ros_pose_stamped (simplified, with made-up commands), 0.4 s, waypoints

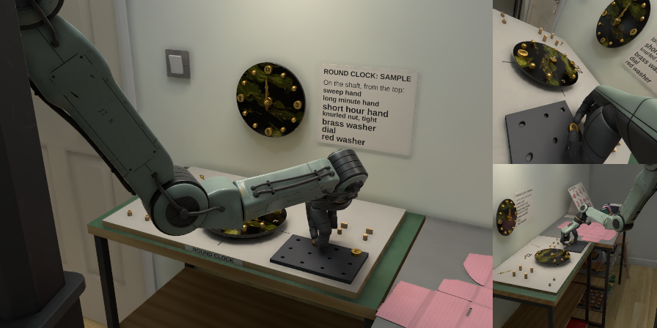R 505 -369 881, 0 0 -100, 95 32 0, 7, tips 22 36 129, 24 71 131, 8 53 84, -13 48 75. Base. Camera -572 -467 1517, 90 22 -38, 23 -97 -2
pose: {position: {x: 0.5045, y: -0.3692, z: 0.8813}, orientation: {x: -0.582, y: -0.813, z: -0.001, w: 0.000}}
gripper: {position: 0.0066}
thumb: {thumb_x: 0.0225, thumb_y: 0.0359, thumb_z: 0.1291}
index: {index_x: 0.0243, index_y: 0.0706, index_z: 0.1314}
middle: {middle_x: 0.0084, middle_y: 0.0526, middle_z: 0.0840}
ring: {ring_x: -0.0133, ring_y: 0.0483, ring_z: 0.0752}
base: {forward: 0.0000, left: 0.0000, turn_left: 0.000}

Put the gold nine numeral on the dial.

pose: {position: {x: 0.5046, y: -0.3693, z: 0.8852}, orientation: {x: -0.582, y: -0.813, z: -0.001, w: 0.000}}
gripper: {position: 0.0000}
thumb: {thumb_x: 0.0225, thumb_y: 0.0379, thumb_z: 0.1271}
index: {index_x: 0.0253, index_y: 0.0646, index_z: 0.1284}
middle: {middle_x: 0.0084, middle_y: 0.0526, middle_z: 0.0784}
ring: {ring_x: -0.0133, ring_y: 0.0494, ring_z: 0.0701}
